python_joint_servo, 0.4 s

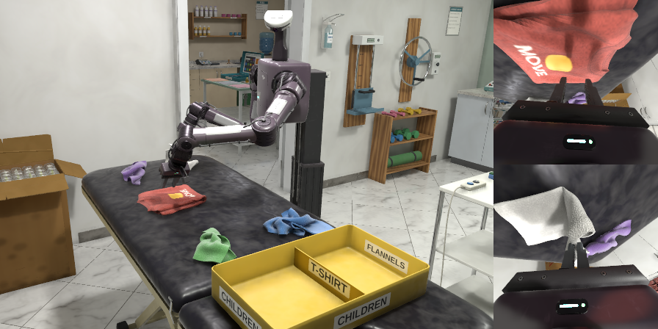R joints 5 -6 14 114 -73 -88 90, 507 -206 965, 49 2 -87, 46 84 28, 5. L joints 52 47 -54 70 -65 4 24, 594 224 925, 22 -54 -81, 96 27 9, 35. Torso joints 812. Base. Camera 724 1973 1576, -24 -92 -31, -97 25 2
right.servo_j([0.084, -0.102, 0.250, 1.993, -1.267, -1.532, 1.570])
right.gripper.move(0.005)
left.servo_j([0.899, 0.814, -0.948, 1.223, -1.140, 0.066, 0.424])
left.gripper.move(0.035)
torso.move(0.812)
base.move(0.000, 0.000, 0.000)

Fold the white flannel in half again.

right.servo_j([0.027, -0.173, 0.559, 2.038, -1.456, -1.288, 1.523])
right.gripper.move(0.003)
left.servo_j([0.900, 0.813, -0.948, 1.223, -1.140, 0.066, 0.425])
